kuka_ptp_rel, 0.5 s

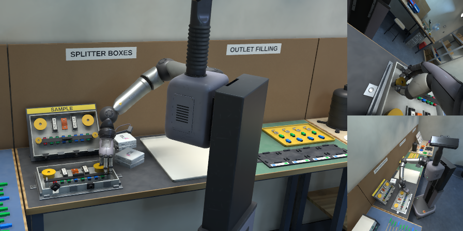R joints 88 36 59 100 125 43 100, 373 -7 50, 0 -1 -100, -49 87 0, 17, tips 13 24 104, 21 54 104, 5 53 105, -8 36 47. Torso joints 833. Base. Camera -512 1246 857, 42 -83 -36, -88 -47 6

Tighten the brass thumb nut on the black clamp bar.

PTP_REL {A1 21.30, A2 -13.87, A3 -29.64, A4 12.59, A5 -12.68, A6 -40.65, A7 50.30}
GRIP(2.2)
SET_torso({t1 -2.8})
